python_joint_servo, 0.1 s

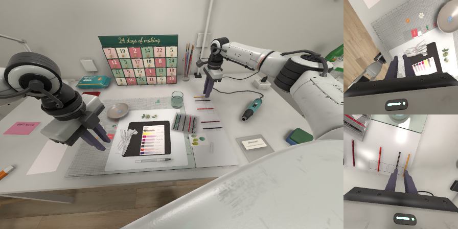R joints 85 48 -88 56 -92 87 -68, 571 -432 45, 0 0 -100, 97 -24 0, 23. L joints 96 36 -90 112 -84 91 -50, 404 118 118, 0 0 -100, 81 -59 0, 20. Torso joints 266. Base. Head -22 49. Camera 142 -30 482, 61 -25 -75, -38 -92 0
right.servo_j([1.480, 0.830, -1.529, 0.980, -1.609, 1.520, -1.184])
right.gripper.move(0.023)
left.servo_j([1.669, 0.621, -1.567, 1.947, -1.473, 1.594, -0.869])
left.gripper.move(0.020)
torso.move(0.266)
base.move(0.000, 0.000, 0.000)
head.move(-0.391, 0.851)

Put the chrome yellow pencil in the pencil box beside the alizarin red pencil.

right.servo_j([1.482, 0.785, -1.525, 0.864, -1.608, 1.521, -1.168])
